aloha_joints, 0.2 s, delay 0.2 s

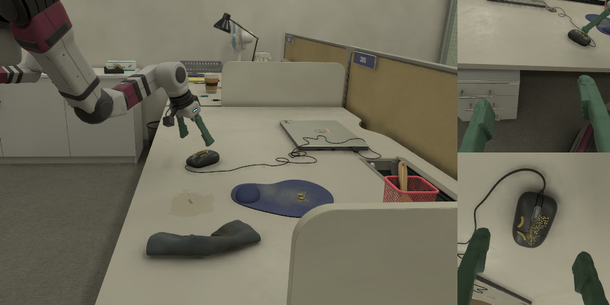R joints 30 -9 79 -12 -84 14, 554 -164 88, 41 -2 -91, 6 100 0, 100. L joints 13 44 65 -76 69 -60, 494 308 173, 49 -71 -50, -63 -69 36, 100. Torso joints 779. Camera -264 -992 435, 72 62 -32, 65 -76 2
[0.225, 0.773, 1.130, -1.332, 1.201, -1.043, 1.00, 0.521, -0.163, 1.373, -0.212, -1.464, 0.238, 1.00, 0.779]

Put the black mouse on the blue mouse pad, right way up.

[0.226, 0.773, 1.130, -1.333, 1.201, -1.043, 1.00, 0.525, -0.157, 1.345, -0.207, -1.439, 0.242, 1.00, 0.779]
